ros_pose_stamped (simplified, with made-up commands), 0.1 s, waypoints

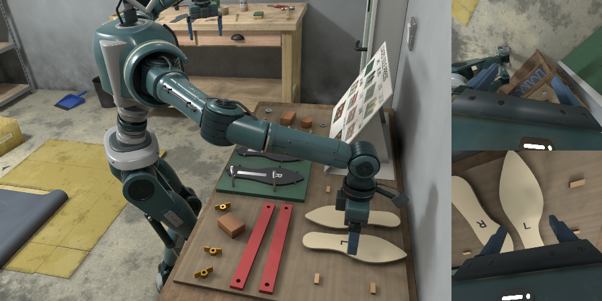R 364 -694 59, 0 0 -100, -61 -79 0, 88. L 347 322 286, 0 1 -100, 99 -12 -1, 110. Base. Camera -94 -1243 730, 25 81 -53, 94 -34 -8
right_pose: {position: {x: 0.3638, y: -0.6943, z: 0.0594}, orientation: {x: -0.947, y: 0.323, z: 0.001, w: 0.001}}
right_gripper: {position: 0.0883}
left_pose: {position: {x: 0.3468, y: 0.3219, z: 0.2864}, orientation: {x: -0.749, y: -0.663, z: 0.000, w: 0.004}}
left_gripper: {position: 0.1100}
base: {forward: 0.0000, left: 0.0000, turn_left: 0.000}

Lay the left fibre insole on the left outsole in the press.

right_pose: {position: {x: 0.3637, y: -0.6943, z: 0.0544}, orientation: {x: -0.947, y: 0.322, z: 0.001, w: 0.001}}
left_pose: {position: {x: 0.3464, y: 0.3210, z: 0.2863}, orientation: {x: -0.750, y: -0.662, z: 0.001, w: 0.000}}
base: {forward: -0.0002, left: 0.0000, turn_left: 0.000}
